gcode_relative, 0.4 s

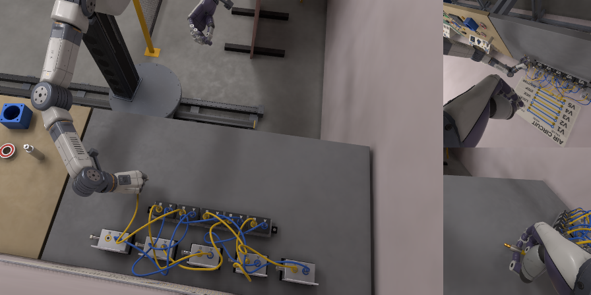R 392 -694 29, 0 6 -100, 86 50 3, 1, tips 18 34 106, 19 56 108, 6 45 63, -10 42 56, -22 41 51. L 540 -250 331, 54 -84 3, 72 48 50, 0, tips 12 -51 120, 19 -46 124, 3 -52 125, -13 -51 122, -28 -53 109. Base. Camera 790 -933 1184, -12 37 -92, 96 28 -1

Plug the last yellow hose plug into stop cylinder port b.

T1 G91 G1 X-22.4 Y-21.0 Z69.0 A-1.3 B-1.0 C0.0 S0.1
T1 M100 (thumb) 0.0 1.0 -0.5
T1 M100 (index) 0.0 -1.0 -0.5
T2 G91 G1 X0.0 Y0.0 Z0.0 A0.0 B0.0 C0.0 S0.5
